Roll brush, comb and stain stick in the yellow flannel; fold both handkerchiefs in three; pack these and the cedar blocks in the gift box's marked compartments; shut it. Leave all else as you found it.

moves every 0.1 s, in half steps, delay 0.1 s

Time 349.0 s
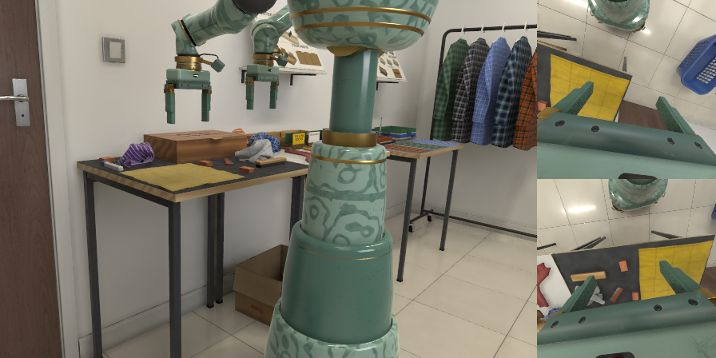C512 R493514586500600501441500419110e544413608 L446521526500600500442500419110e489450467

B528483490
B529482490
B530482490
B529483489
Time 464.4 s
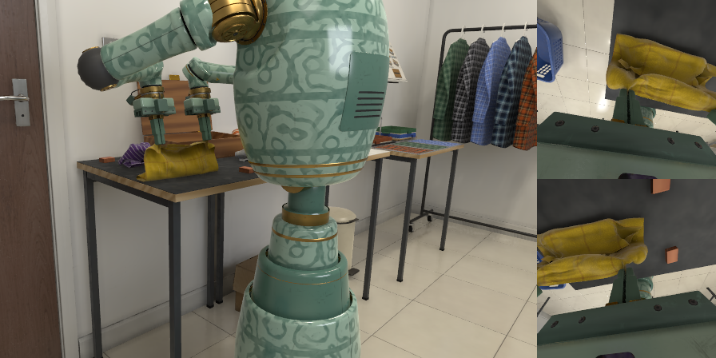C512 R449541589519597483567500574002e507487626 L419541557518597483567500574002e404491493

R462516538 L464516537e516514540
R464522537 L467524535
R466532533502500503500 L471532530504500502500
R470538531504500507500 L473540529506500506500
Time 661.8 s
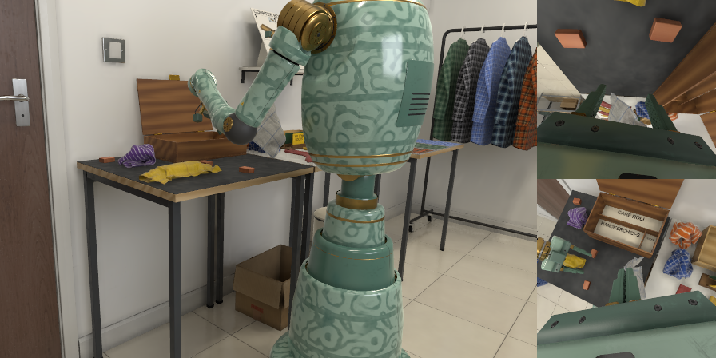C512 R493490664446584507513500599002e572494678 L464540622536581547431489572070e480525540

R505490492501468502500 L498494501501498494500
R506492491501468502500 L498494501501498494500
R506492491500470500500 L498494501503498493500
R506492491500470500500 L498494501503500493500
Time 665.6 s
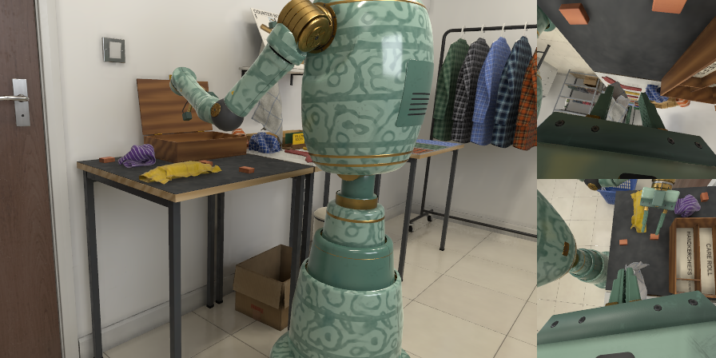C512 R503483650474582449411500545002e569488680 L462531626562566544442500581045e470516547

R508498479500488500500 L510484505501524497500
R508498479500488500500 L512484504501524497500
R508498479500490500500 L515482505502524499500
R506498480500490500500 L522482505502524499500
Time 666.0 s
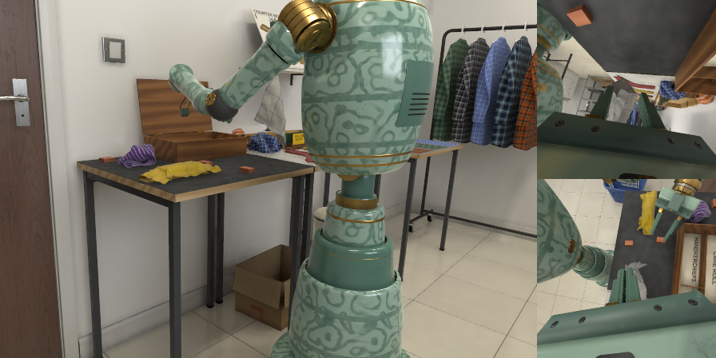C512 R504483646478582447407500537002e568488679 L464527627570564532458500591045e466509552

R506498480500490500500 L531482504499522498500
R509500480500490500500 L535482504499522498500e490476514
R509500480500488500500 L540484503501524497500e491478515
R508500479500488500500 L540484503501522497500e493480516
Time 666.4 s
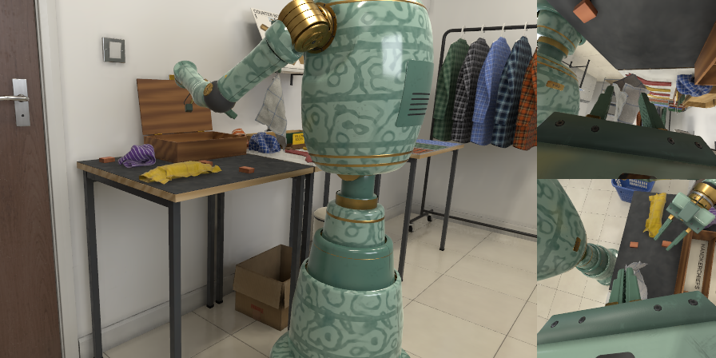C512 R506483641482582446405499530002e568488679 L470523629575563519475501597045e463504556

R507498481500490500500 L537486503501520497500e494480513
R505498485500492500500 L530488502502516499500e496482512
R504498488 L523490502502512499500e500490512
R504500491500496500500 L517492501501508497500
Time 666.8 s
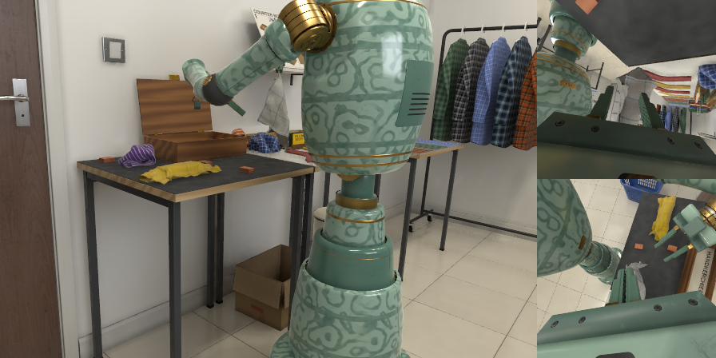C512 R507483638487582445403499523002e566487678 L478521630578562507490500600045e462500560

L509496499
L502498499500502500500
R502498499
hold
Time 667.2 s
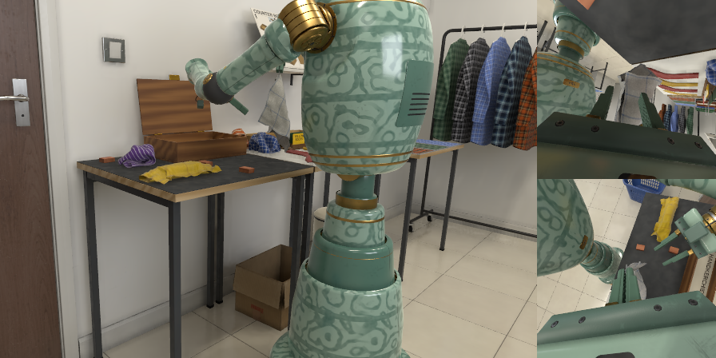C512 R507483637488582444402499521002e566487678 L480520630579561504494500600045e462499561

hold
hold
hold
hold
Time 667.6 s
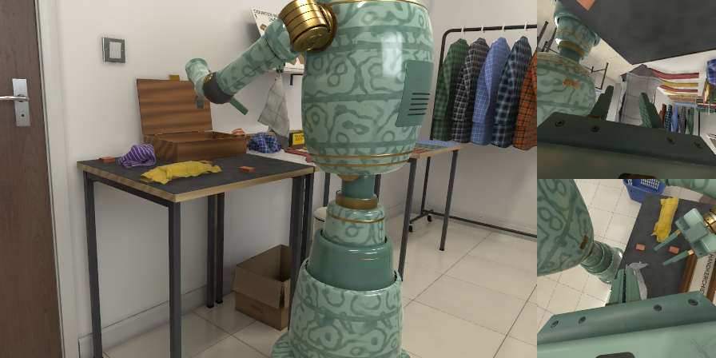C512 R507483637488582444402499521002e566487678 L480520630579561504495500600045e462499561

hold
hold
hold
hold
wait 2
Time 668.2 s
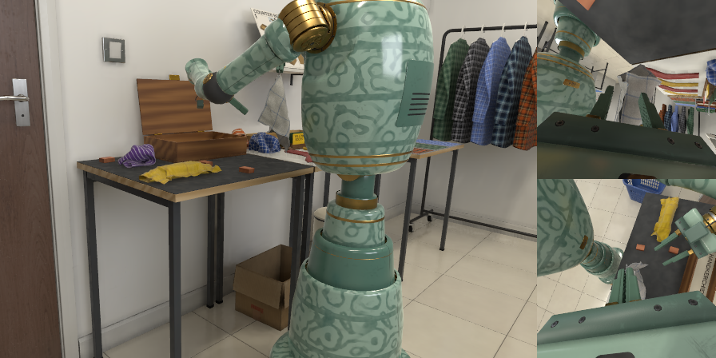C512 R507483637488582444402499521002e566487678 L480520630579561504495500600045e462499561

L502498499
hold
hold
hold
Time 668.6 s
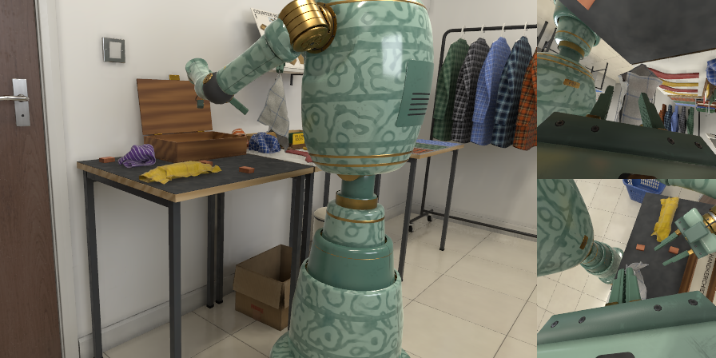C512 R507483637488582444402499521002e566487678 L480520630579561504495500600045e462499561

hold
hold
hold
hold
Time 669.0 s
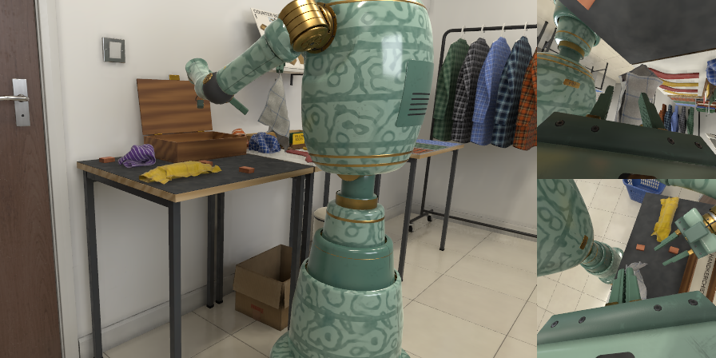C512 R507483637488582444402499521002e566487678 L480520630579561504495500600045e462499561

hold
L507502500
L517506501
L525510503
L531514504
L534516505
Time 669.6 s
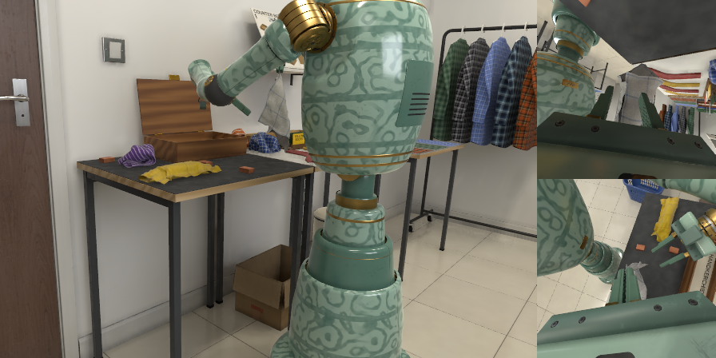C512 R507483637488582444402499521002e566487678 L483521630579561504495500600045e464501561

L533516503
L532518501
L529520501
L526518500
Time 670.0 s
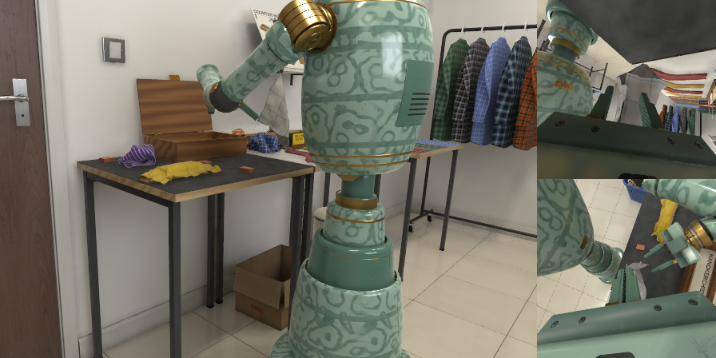C512 R507483637488582444402499521002e566487678 L490525631579561504494500600045e468505561

L522514501
L517510501
L512508500
L506504498
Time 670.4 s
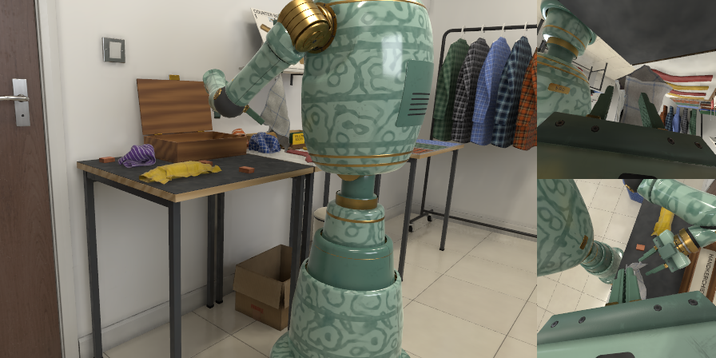C512 R507483637488582444402499521002e566487678 L495529632579561504494500600045e471509561

hold
hold
L500498500500500500494
hold
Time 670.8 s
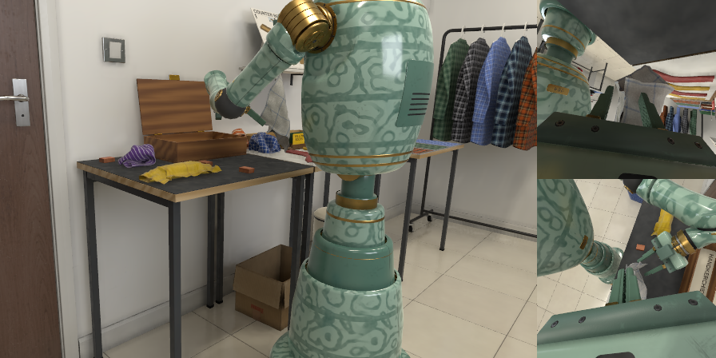C512 R507483637488582444402499521002e566487678 L496529631579561504495500600045e471509560

L502500499500500500494
hold
L500498500500500500494
L500498500
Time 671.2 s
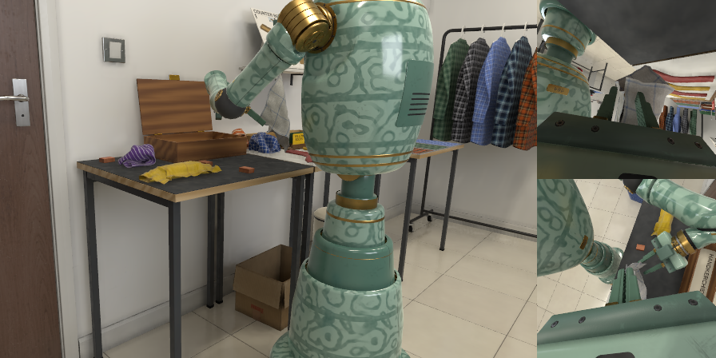C512 R507483637488582444402499521002e566487678 L496529631579561504495500600026e471509560

L502500499500500500494
hold
L499498498500500500494
hold
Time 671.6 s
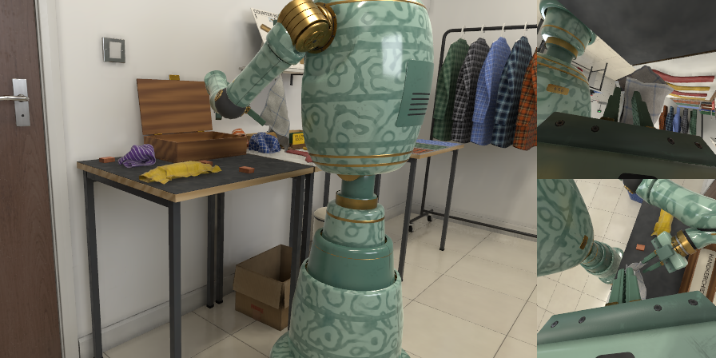C512 R507483637488582444402499521002e566487678 L496529631579561504495500600014e471509560

L500500500500500500495
hold
L502498499500500500497
hold
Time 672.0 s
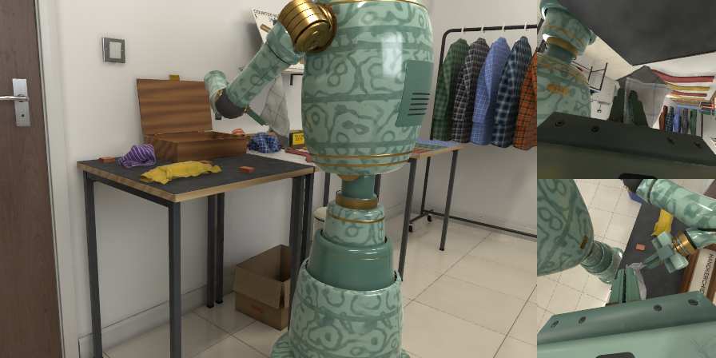C512 R507483637488582444402499521002e566487678 L496529632579561504494500600002e471509561

L502498499500500500497
L500500500
L500500500
L502498499501500502504
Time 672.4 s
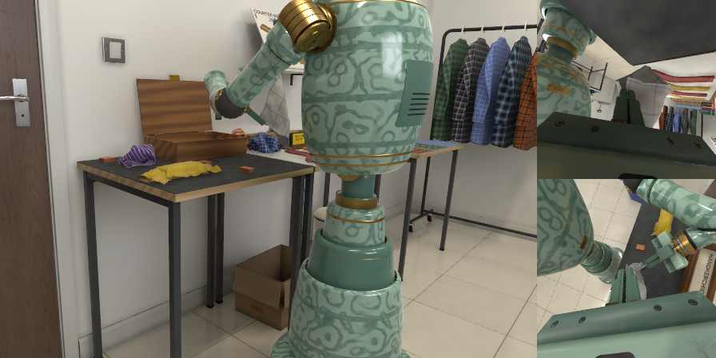C512 R507483637488582444402499521002e566487678 L496529632579561504494500600002e471509561

L502498499
L500500500500500500500
L500500500
hold
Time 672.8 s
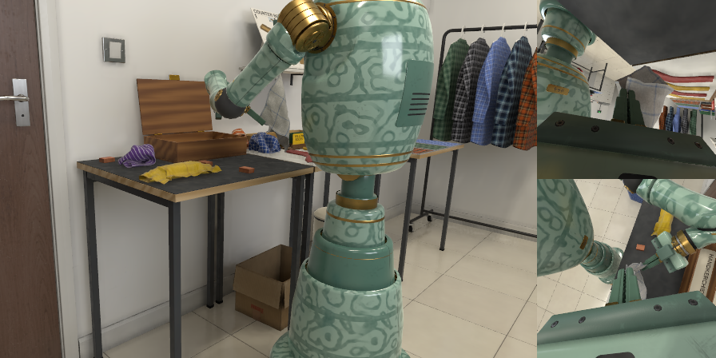C512 R507483637488582444402499521002e566487678 L496529632579562504494500600002e471509560

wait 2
R500500500500502500500
R501500502500508500500 L499496498499498503500
R504502502502514499500 L497494495499494506500
R505506504502524496500 L496492493498490508500
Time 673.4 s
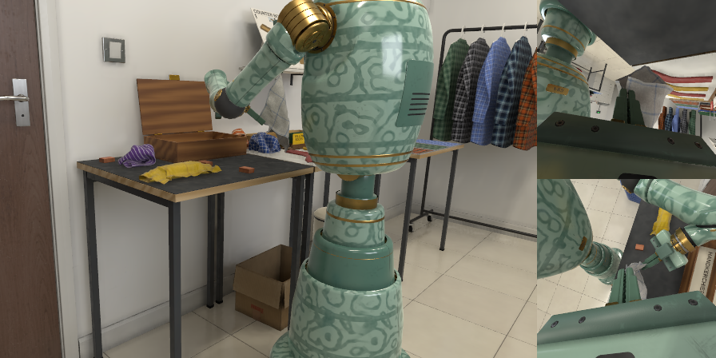C512 R507483637485582445403500525002e566488678 L495529631578563505493500600002e471509560

R506508506504532495500 L494490494497488511500e498508485
R507508507505534497500 L493488493497486511500
R507506507505534497500 L495488492497486511500
R507508507504534495500 L493488493497486511500
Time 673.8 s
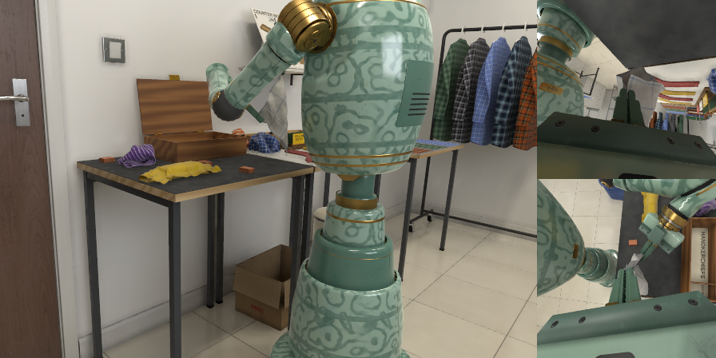C512 R509485639475584452412501547002e571490679 L494527630572569511483501599002e470511557

R505508508504534495500 L491488494496486512500
R506508510504534495500e517504504 L493486493496488512500
R508508509505536497500 L493488493497488511500
R507508507505536497500 L493488493497486511500
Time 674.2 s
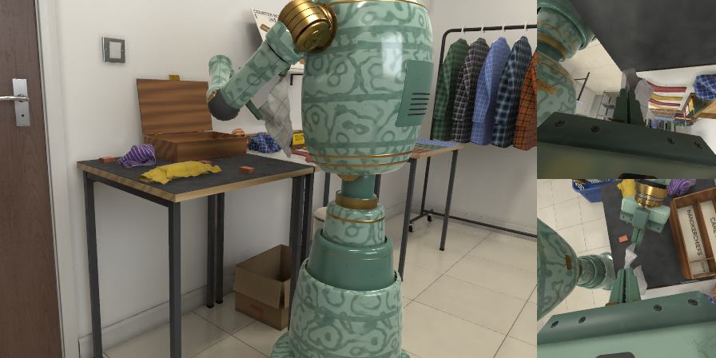C512 R510487641467587463428502569002e575490681 L492524628563576516473502596002e467510553

R507508507504534495500 L495486492497486511500
R506508510504534495500 L495486492497486511500
R506508510505534497500 L495486492496486512500
R506508510505534497500 L495486492496486512500
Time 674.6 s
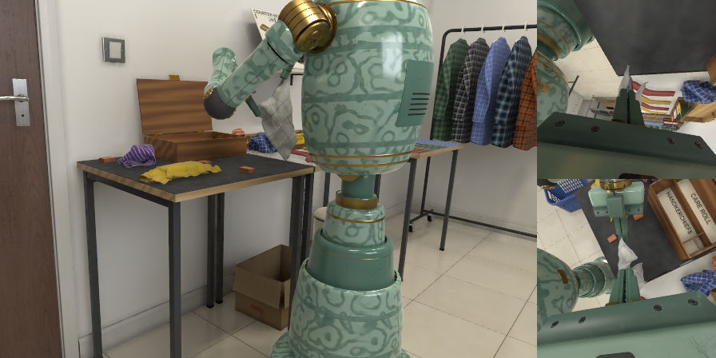C512 R511489643461589476449501586002e579489683 L491521627554581521462501593002e465509550

R507510507504534495500 L495486492497488511500
R507510507503534493500 L495486492497488511500
R507508507501534494500e504482507 L495484492497486511500
R507508507500536493500e503484508 L495484492497486511500
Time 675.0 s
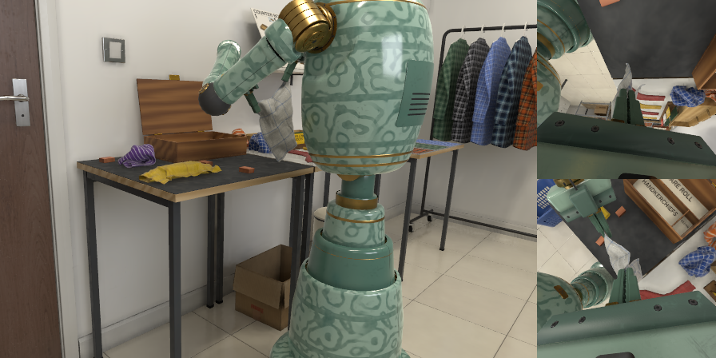C512 R512491645460591489473500596002e582485685 L489518625545586524453499588002e461506549

R507510507500534493500e503480508 L497484492497486514500
R505510508498534494500 L497484492497486514500
R504510507498534494500 L497484492497488511500
R506510506498534494500 L496484490497488511500
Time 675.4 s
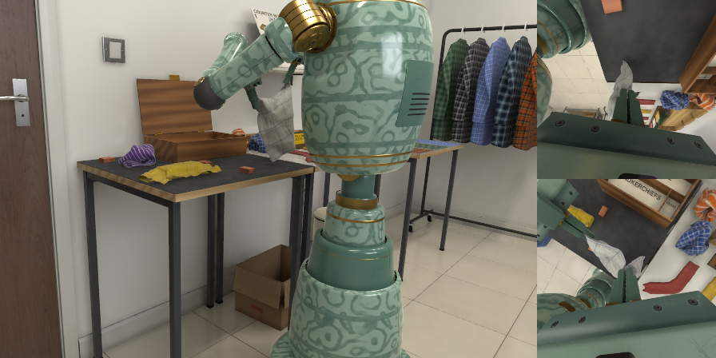C512 R514494647463593498500502600002e582481686 L489515623533590527444496583002e458503548

R506510506498534494500 L498482489499486513500e488482503
R506510506498534494500 L499482491497486511500
R504510507498536494500 L499482491497486511500
R504510507498536494500 L498482489497488514500
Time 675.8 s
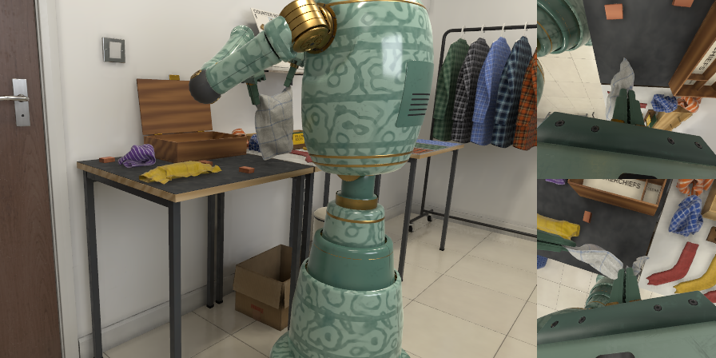C512 R515496648468595507527502596002e582475688 L488511621522593528436492576002e455498548

R505510504500534493500 L498482489496488512500
R505510504499534491500 L499482491497486511500
R506510506498534494500 L499484491497486511500
R505508504498530494500 L497484492497488511500
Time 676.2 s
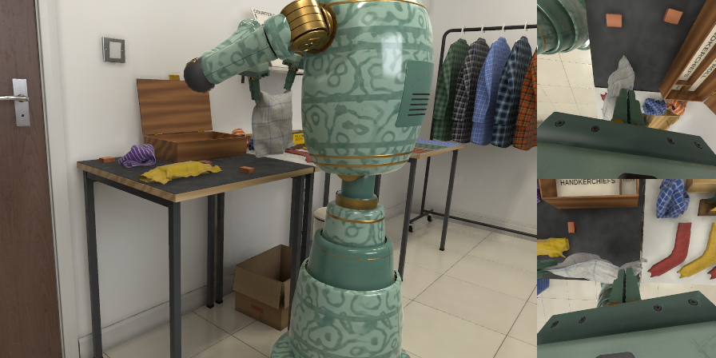C512 R515499649476596513552501586002e580469688 L488507619510596528429487570002e451491549

R505506504498524494500 L497486492498490508500
R504504502498518497500 L498490494499492506500
R503504501499514498500 L500492496499496506500
Re496502498 L502494499499498503500
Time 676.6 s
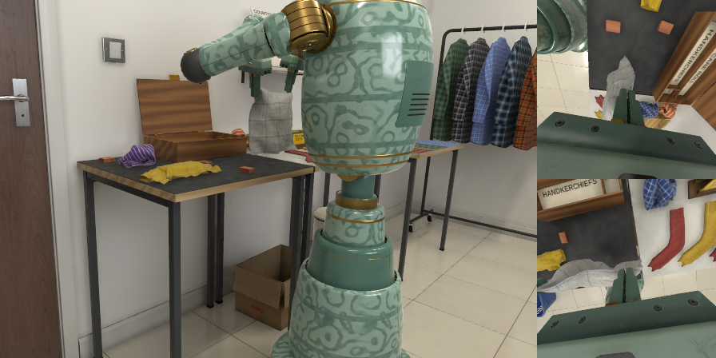C512 R516500650482597516566500575002e579465689 L487505618502596527426484565002e449484550

L502498499
hold
hold
hold
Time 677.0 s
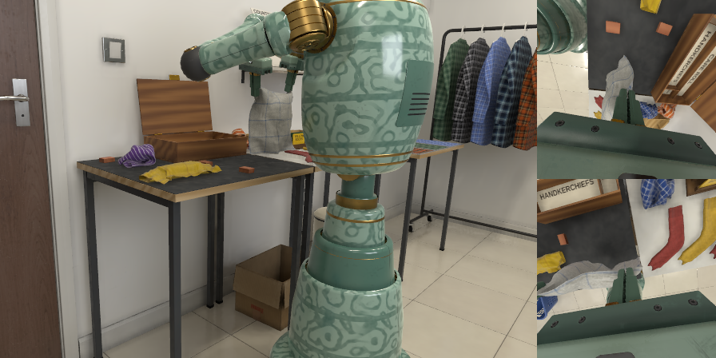C512 R516501650483597516567500574002e578466688 L487505618501596527425483564002e449483550

hold
hold
hold
hold
R500508500 L500508500
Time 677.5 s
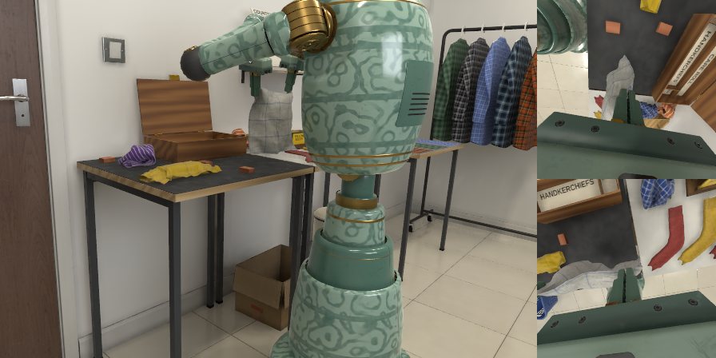C512 R516501650483597516567500574002e578466688 L487505618501596527425483564002e449483550

R501520502499500498500 L497520499
R499534503 L494532502499500498500e512536493
R496542505498500497500 L489542502496500498500e515544490
R494542509 L487544506496500498500
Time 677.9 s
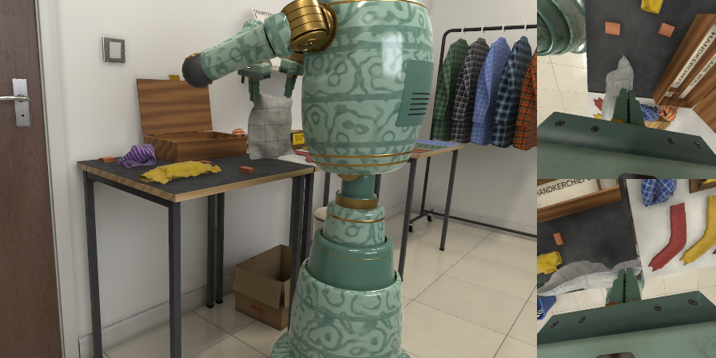C512 R516506651484597515567499574002e579469688 L486510618503597526425485565002e450488549

R489542512499500498500 L485542510498500497500
R486540516 L482540513
R482536516 L479538516499500498500
R478534518 L478534518
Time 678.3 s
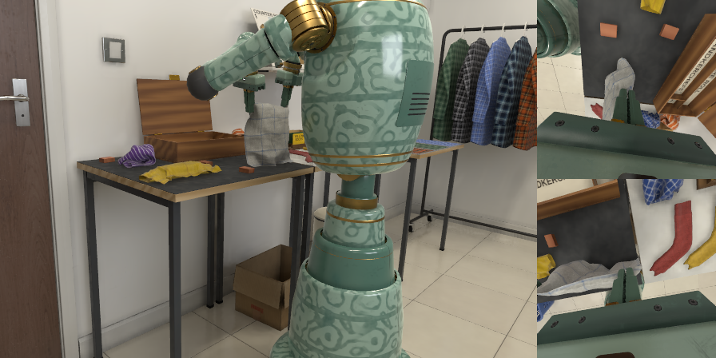C512 R513516654486598514567499574002e579478687 L482520621505597524425488565002e453496547

R477534519 L478534521499500498500
R476532522e499540487 L478532521499500498500e520526506
R474530523 L477532519499500498500e521526508
R476530522 L476530522
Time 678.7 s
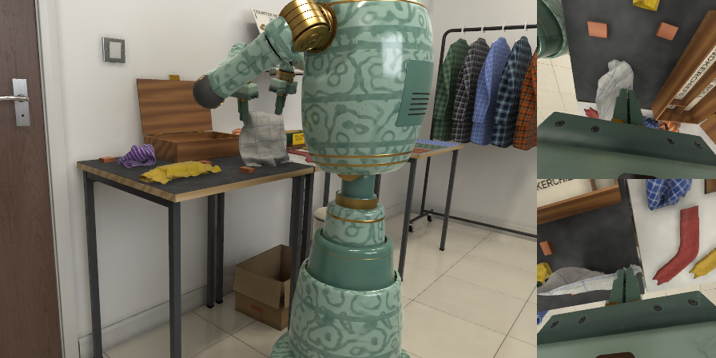C512 R508524659486598514567499574002e579485684 L477527625507597522425490566002e457502548

R474530523 L474530523499500498500
R473528524499500503500 L474530523
R473528521 L474528523
R474528523 L474528523500500500500
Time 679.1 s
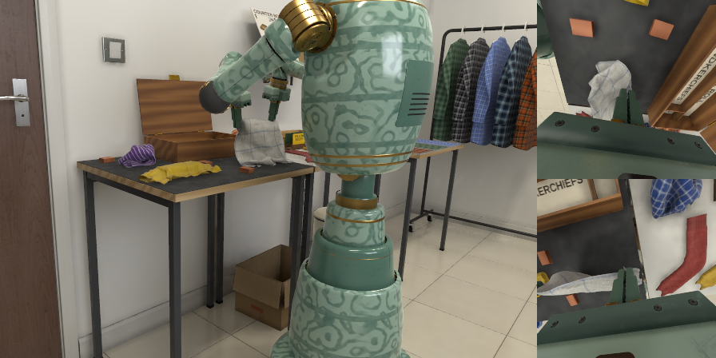C512 R502530664485598514567500574002e577491681 L471534630508597521425492566002e461505551

R473528524 L474528523497500499500
R473528524 L473528524
R473526524 L473526524499500498500
R471524525 L473524524
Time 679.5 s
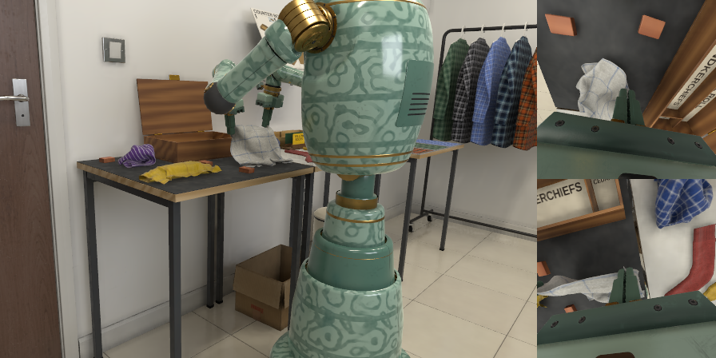C512 R496537670485598514567500574002e574495678 L465541636509598519425494566002e464506555

R471524525 L471524525500500500500
R471524525 L471524525499500498500
R471524525 L473524524
R471524525 L472522527
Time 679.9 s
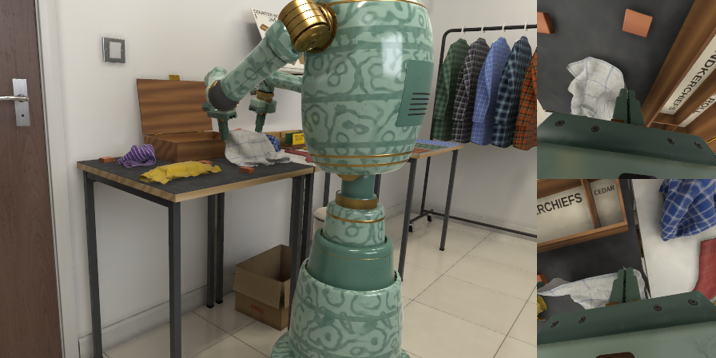C512 R490543675486598514567499574002e570497675 L459547641512598518426497567002e466504560

R471522525 L470520528
R473516524 L473518524
R477512519 L477512519
R482508513 L484508515
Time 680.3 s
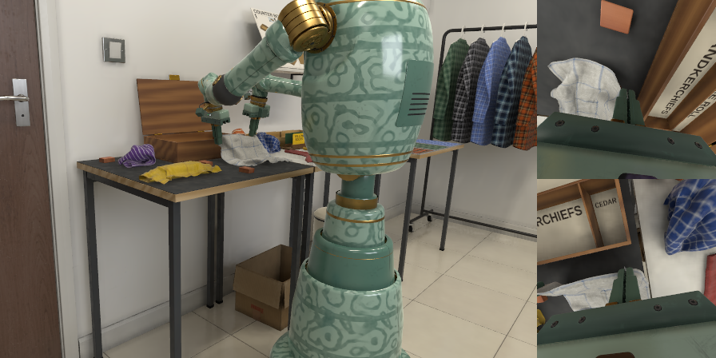C512 R483548681486598514567500574002e565498672 L453552647512598518426497567002e469500567

R488504510 L488504510
R494502506 L494502506
hold
R502498499
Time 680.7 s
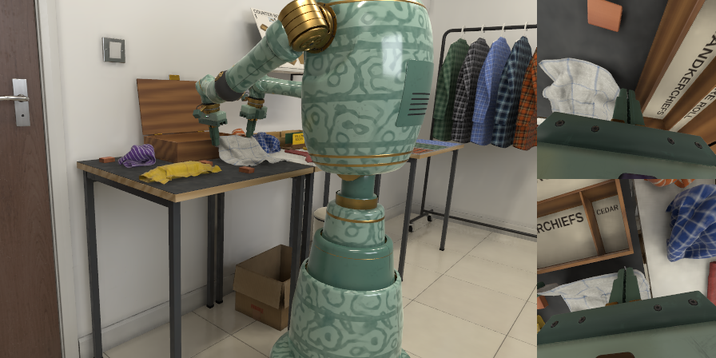C512 R481549683485598514567499574002e562497671 L450553649511598518425496567002e470497571

hold
hold
R505502497505500504500 L501502497500498504500
R509508492507500507500 L502506496503498508500
R513512487509502511500 L505508492507498512500
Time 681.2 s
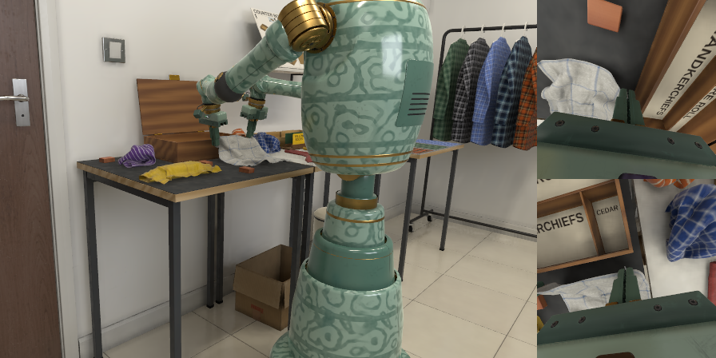C512 R482549683483597516567499574002e563498671 L450553649509598519425494566002e470498570

R518514484514502515500 L507510489509498514500
R519514481515500516500 L509512487508498516500
R519514481513500518500 L511510488509498518500
R520514483515500516500 L511508488509498518500
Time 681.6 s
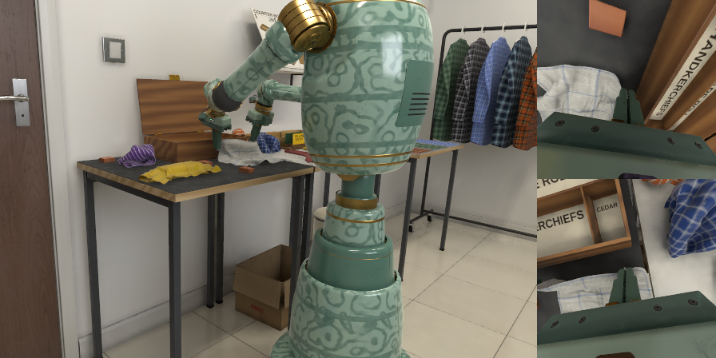C512 R485553679472593526567499574002e572503672 L452556647497597525426482564002e469504563

R519510481516500518500 L510508486508498516500
R521510480517500520500 L512508485508498516500
R522510482516500518500 L512508485508500516500
R519510481516500518500 L513508487509498518500
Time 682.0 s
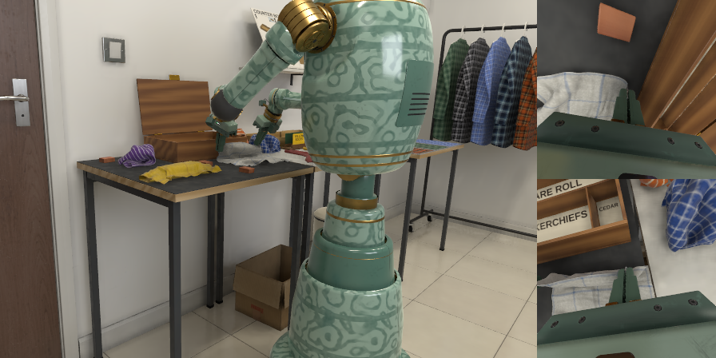C512 R490555675460584537567500574002e581508671 L454558644484594531428468561002e469510556

R519512481516500518500 L512510485509498518500
R519514481515500516500 L512508485508498516500
R521516480515500516500 L512508485508498516500
R520516483515500516500 L513508487509498518500
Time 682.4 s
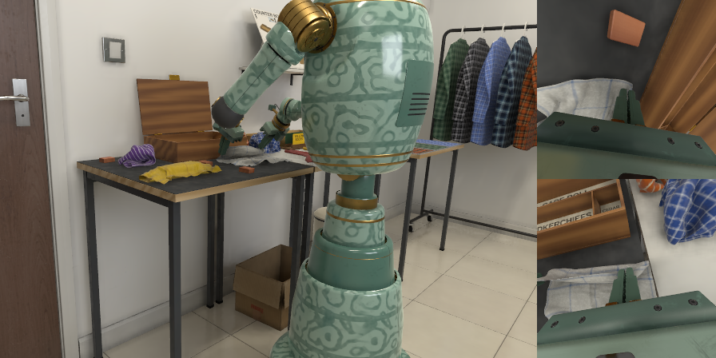C512 R494558671449573546567500574002e590513669 L457560641472589536432455558002e470515549

R520516483515500516500 L513510487509498518500
R517516482515500516500 L512510485508498516500
R517516482514500515500 L512510485507498515500
R515514486513502513500 L511508488506498513500
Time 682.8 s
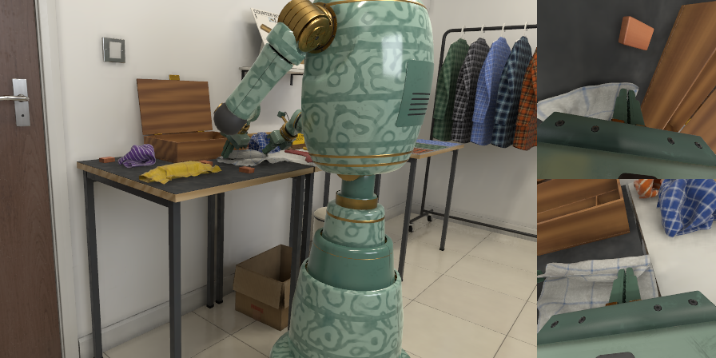C512 R498562667441560553567500574002e596517666 L460562638460582541438443554002e473519544

R511512488510502512500 L510506489505498511500
R508510490508500509500 L506506491504498510500
R507508493506500506500 L506504494503500508500
hold
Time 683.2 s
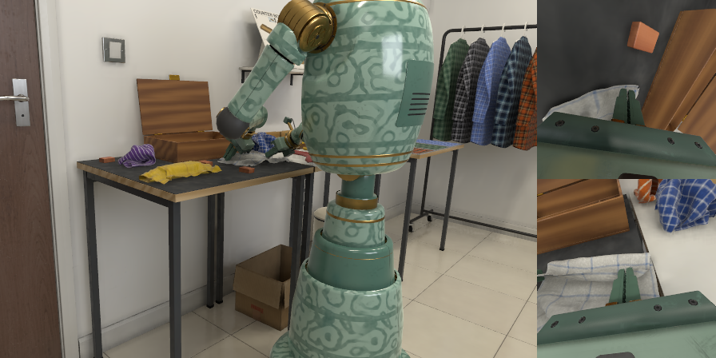C512 R500565665437551558567500574002e600520662 L462564636453577543442436551002e475522541

R502500499
hold
hold
R504500495501500502500 L502500499
R508500490 L503500498501500502500
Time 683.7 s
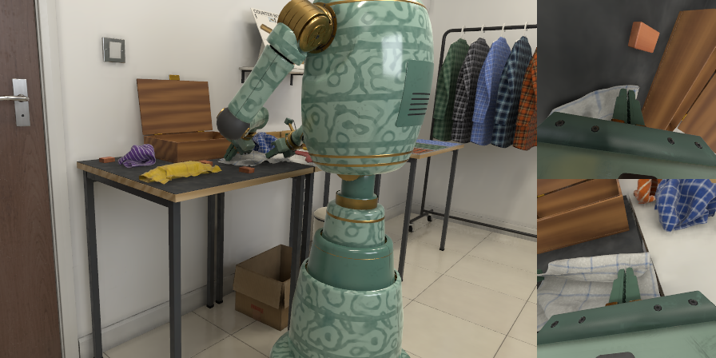C512 R501565664436550558567500574002e600520662 L462564636452577543443436551002e475522541

R511500488504500502500 L502500496
R511502488 L502500496
R510502489502500503500 L503500498501500502500
R510500489 L503500498
